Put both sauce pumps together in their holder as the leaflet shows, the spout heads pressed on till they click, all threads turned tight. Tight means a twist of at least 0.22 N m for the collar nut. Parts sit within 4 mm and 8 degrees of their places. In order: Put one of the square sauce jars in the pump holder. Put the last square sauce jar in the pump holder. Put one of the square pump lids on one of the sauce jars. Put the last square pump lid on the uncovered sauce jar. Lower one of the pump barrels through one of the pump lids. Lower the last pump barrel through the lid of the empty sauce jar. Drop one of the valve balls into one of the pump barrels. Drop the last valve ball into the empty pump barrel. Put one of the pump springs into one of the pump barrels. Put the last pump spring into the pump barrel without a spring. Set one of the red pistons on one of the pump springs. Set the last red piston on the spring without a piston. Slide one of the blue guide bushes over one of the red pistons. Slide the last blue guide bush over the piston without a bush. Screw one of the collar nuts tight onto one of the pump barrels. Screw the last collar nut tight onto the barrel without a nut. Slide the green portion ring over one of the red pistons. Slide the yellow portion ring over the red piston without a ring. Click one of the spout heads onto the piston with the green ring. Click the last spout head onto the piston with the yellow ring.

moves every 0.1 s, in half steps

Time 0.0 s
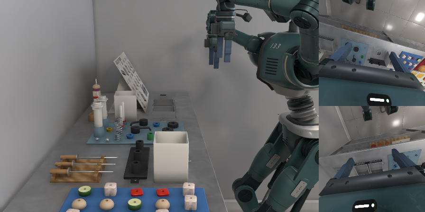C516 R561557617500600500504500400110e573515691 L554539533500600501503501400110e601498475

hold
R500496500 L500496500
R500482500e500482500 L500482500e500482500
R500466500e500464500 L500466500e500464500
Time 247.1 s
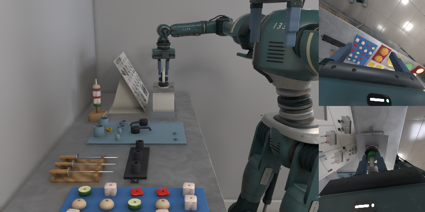C516 R502573650499600501598500519025e578514658 L557517421500600501528500404110e622492399

hold
hold
R500496500
R500484500
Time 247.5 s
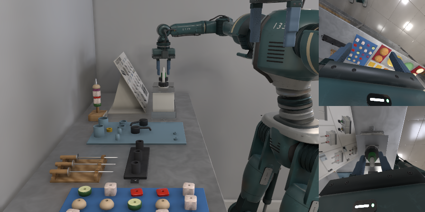C516 R502573650499600501598500519038e578514658 L557517421500600501528500404110e622492399

R499466499
R499450499
R499444496
R496456484500498500500
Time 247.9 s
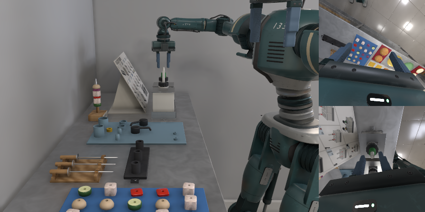C516 R501563649499600501598501520038e577514658 L557517421500600501528500404110e622492399

R490474466501494501500
R480496440503488500500
R468514421503484500500
R459530410503480500500
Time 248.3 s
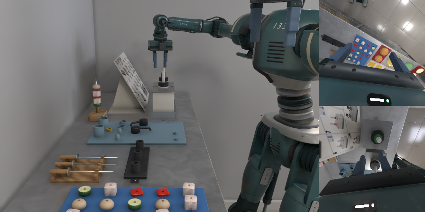C516 R497563636499600503596501528038e571516657 L557517421500600501528500404110e622492399

R450536410503480500500
R444538413503480500500
R440540417501480501500
R437542419501480501500
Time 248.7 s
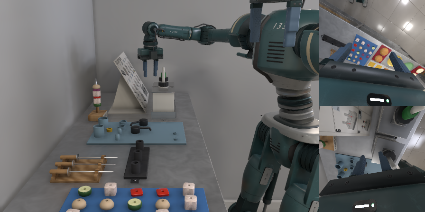C516 R485571618498600504591500542038e556524651 L557517421500600501528500404110e622492399

R436542421503482503500
R434542422503482503500
R434544425503480503500e429528440
R434544425504480502500
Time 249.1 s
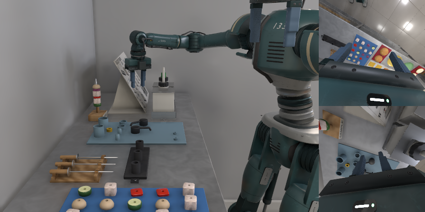C516 R471580602496600506584500554038e540532640 L557517421500600501528500404110e622492399

R434544425503482503500
R435546424503482503500
R437546422503480503500
R440546420503480503500
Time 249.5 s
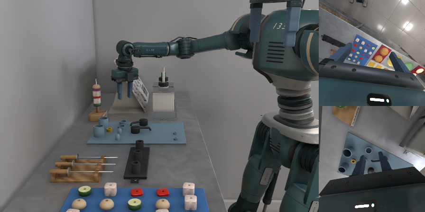C516 R458589586495600507576499565038e527538624 L557517422500600501528500404110e622492399

R443548417501482504500
R450550416503482503500
R456550416503482503500
R467548422501484504500
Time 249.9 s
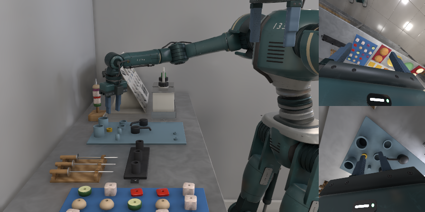C516 R448599568492599508567499574038e519541605 L557517421500600501528500404110e622492399

R477544437500486503500
R486536458
R493526477501496501500
R498514491
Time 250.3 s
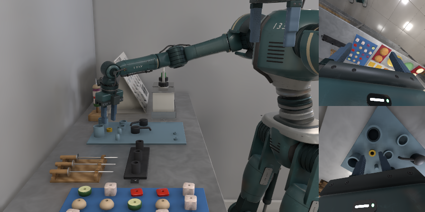C516 R446606560491599508563499578038e516543594 L557517421500600501528500404110e622492399

hold
R499500501499500501500
hold
R500500500
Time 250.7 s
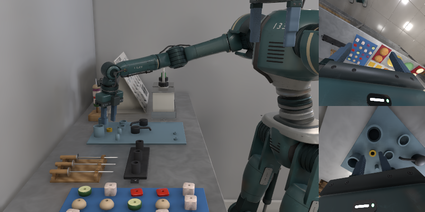C516 R446606560490599508563500578038e516544594 L557517421500600501528500404110e622492399

hold
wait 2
R501512501500500500496
R501524501
R503534500
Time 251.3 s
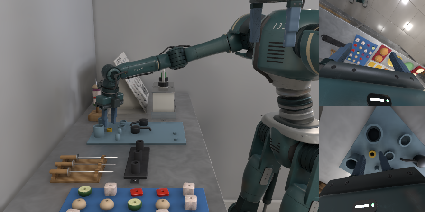C516 R446609560490599508563500578038e517545593 L557517421500600501528500404110e622492399

R500536500500498500500
R500532500
R500522500
R500512500
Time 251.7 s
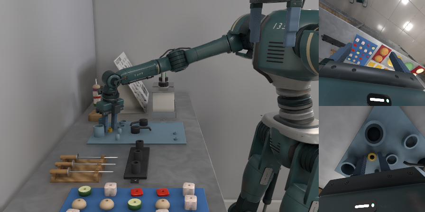C516 R446615560490599507562500578034e517547591 L557517421500600501528500404110e622492399

hold
R500500500
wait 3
R500500500500500500485
hold
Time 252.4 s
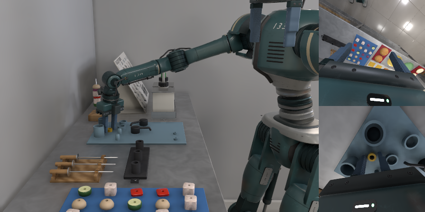C516 R446615560490599507562500578031e517547591 L557517421500600501528500404110e622492399

hold
hold
R500492500
R501478501
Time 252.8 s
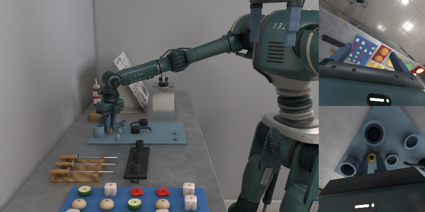C516 R446615560490599507562500578023e517547591 L557517421500600501528500404110e622492399

R509458510
R526444525
R542434540
R553432549
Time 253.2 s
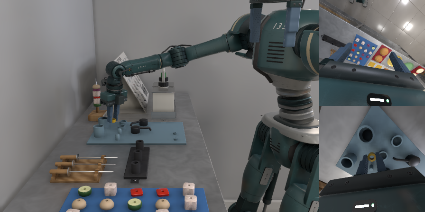C516 R451604565490599508562500578023e519544604 L557517421500600501528501404110e622492399

R558432555
R561434558
R563436559
R563438559
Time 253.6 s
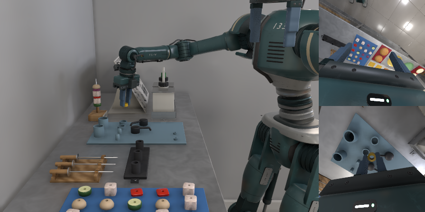C516 R463590577489599508562501578023e526539622 L557517421500600501528501404110e622492399

R563438559
R564438561500502497500
R564438561
R563438559
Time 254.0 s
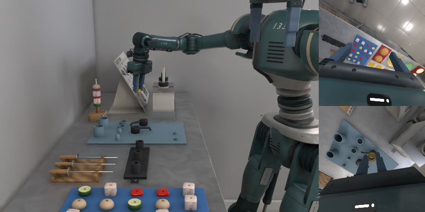C516 R476578589490599508563500578023e537533637 L557517421500600501528501404110e622492399

R563438559
R564438561
R564438561
R565440562
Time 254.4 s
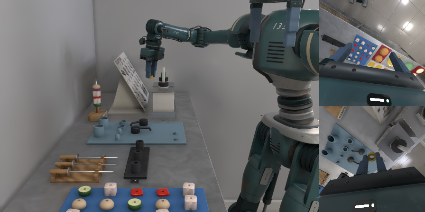C516 R488567600490599508562500578023e550526648 L557517421500600501528501404110e622492399

R561448558
R553458552
R542472543
R530490530
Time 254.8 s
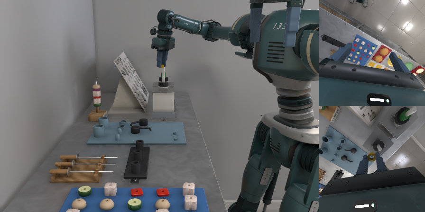C516 R501556613490599508563500578023e564520654 L557517421500600501528500404110e622492399

R516500515
R505504506
hold
R500500500
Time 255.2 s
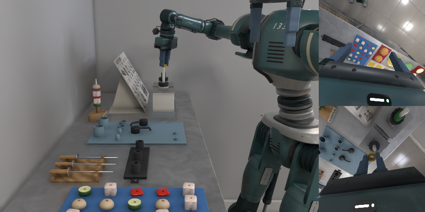C516 R503556615490599508562500578023e567518655 L557517421500600501528500404110e622492399

hold
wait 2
R498506513
R498512524
R498520524
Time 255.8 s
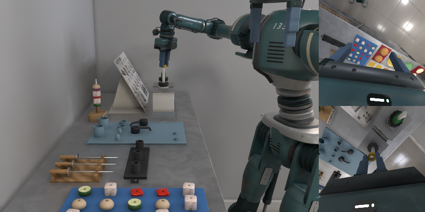C516 R502558617491599508563500578023e568518656 L557517421500600501528500404110e622492399

R498522513
R498522504
R499520501
R500524500
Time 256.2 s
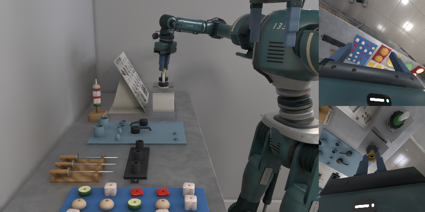C516 R502563619490599508563500578023e570517656 L557517421500600501528500404110e622492399

R500532500
R501542499
R500548500
R500542500
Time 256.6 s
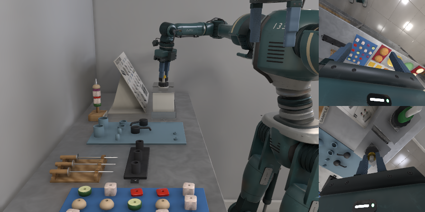C516 R502571618491599508563500578023e570517656 L557517421500600501528500404110e622492399

R501532501
R501516501
R500506500
hold
hold
